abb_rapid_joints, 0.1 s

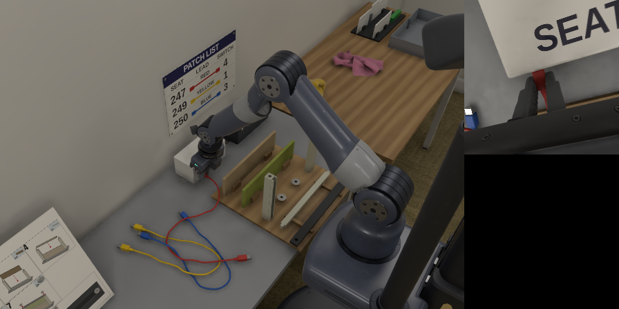R joints -1 59 78 -2 30 4, 611 2 47, 22 -2 -98, -3 -100 1, 14. Torso joints 516. Base. Camera -64 772 1135, 42 -58 -70, -81 -59 0
MoveAbsJ [-0.6,59.3,78.2,-1.9,30.2,4.0], vmax, fine, tool0;
g_MoveTo 13.8;
Set_torso [515.9];
Set_base [0.0,0.0,0.0];

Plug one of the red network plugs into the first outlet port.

MoveAbsJ [-0.5,60.3,75.6,-2.0,30.9,3.8], vmax, fine, tool0;
g_MoveTo 0.3;
Set_base [-0.2,0.0,0.0];
